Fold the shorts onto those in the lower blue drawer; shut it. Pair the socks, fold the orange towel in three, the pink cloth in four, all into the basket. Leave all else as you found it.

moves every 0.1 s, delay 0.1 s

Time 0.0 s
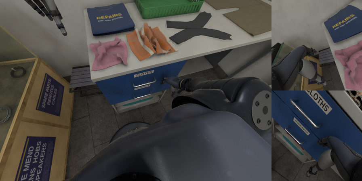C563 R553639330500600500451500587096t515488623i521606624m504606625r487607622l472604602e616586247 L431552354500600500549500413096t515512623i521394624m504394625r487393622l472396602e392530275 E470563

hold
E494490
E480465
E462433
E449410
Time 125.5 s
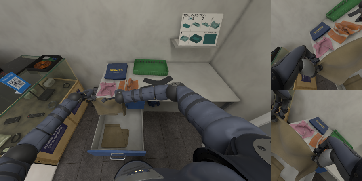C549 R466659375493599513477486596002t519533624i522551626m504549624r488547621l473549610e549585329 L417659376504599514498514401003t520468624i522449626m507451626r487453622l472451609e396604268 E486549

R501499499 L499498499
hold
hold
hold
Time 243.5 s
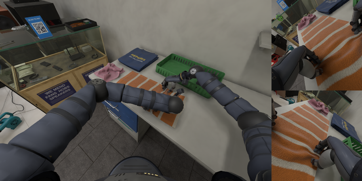C548 R558629373490599492422497563017t516528624i521559625m504560625r487556622l472560610e612586291 L527629335507599510571502429017t515475625i521446626m504440625r488443622l472436610e464571320 E500549

R501506499t499505500i500495500m500496500r500494500l500494500 Lt500491499i500507498m500505500r500506499l500506500
Rt499505500i500495500m500496500r500494500l500494500 Lt500492499m500505500r500506500l500506500
Rt500507500i500494500m500496501r500494499l501494500 Lm500505500r500505500l500506500
Rt500502499i500494499m500496500l501495500 Lt499498500i500503500m500505500r500504500l500506500
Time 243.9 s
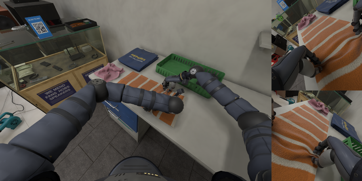C548 R558629373490599492422497563011t515530625i521555626m504557625r487550622l472553610e613586291 L527629335507599510571502429007t516469625i521451625m504444625r488449622l472443610e464571320 E500549

Rt500502499i500493498m500495500 L500504501m500505500l500506500
Ri500497499m500494499 Lm500505500l500505499
R502506500t500505499m500499499 Lt501482495i499506498m500504498
Rt501520495i499491497m500497498 Lt503467487i498513494m501507496
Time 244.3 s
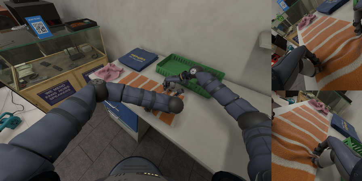C548 R558629373490599492422497563009t516529625i522552626m504553625r487547621l473549610e613586291 L527629335506599510571502429004t516469625i521452625m504448626r488453622l472451609e464571320 E500549

Rt503533488i498484493m501493496 Lt505457479i497520490m501510494
Rt504540480i497478489m501490495 Li498521489
Rm501489495 Lm501511494
Rt503538481 L500504500t505459479
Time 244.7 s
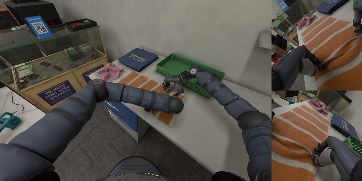C548 R558629373489599492422497563003t517534624i523552626m505553625r487547621l473549610e612586291 L527629335506599510571503429002t515466625i521451625m503448625r488453622l472451609e464571320 E500549

R502505500i497476489m500489495 L500505500m501512494
Rt504539480m500488494 Li497523488
Ri497475488
R502506500t504540480
